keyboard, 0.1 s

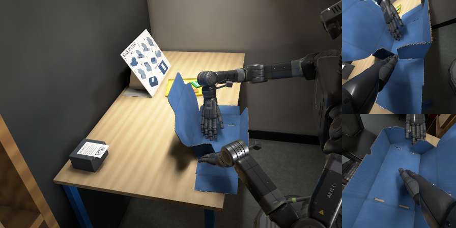R 162 815 1080, 38 90 23, -34 36 -87, 29, tips 55 104 74, 26 143 97, 4 153 102, -18 145 97, -40 123 85. L 126 831 766, 2 100 -4, 40 -4 -92, 29, tips 53 -105 74, 26 -143 98, 4 -154 102, -18 -145 98, -40 -123 85. Base. Camera 1649, -5 57 82, 100 9 0

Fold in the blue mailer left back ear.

R> x15 L> d3 r1 w15 k1 q2 l1 index 1 1 1
